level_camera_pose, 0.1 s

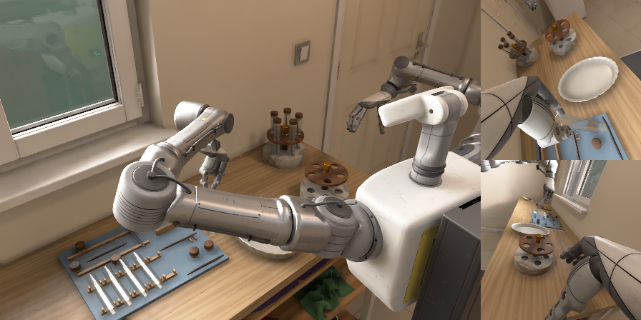R 459 774 1408, -11 93 -35, -97 -18 -16, 104, tips 9 -10 133, 25 112 135, 6 113 135, -11 113 131. L -92 730 1006, -22 95 -23, -60 -32 -74, 10, tips 16 -32 134, 17 -68 135, 7 -48 68, -11 -47 61. Base. Camera 1799, 0 54 84, 100 1 0
R615694602489593465403482484104t500500500i500500500m500500500r500500500 L477682502478595477440468426010t500500500i500500500m500500500r500500500 B500500500

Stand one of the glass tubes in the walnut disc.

R615694602488593465403482484104 L492681512473592473450462422000t503470488i505530487m500499499
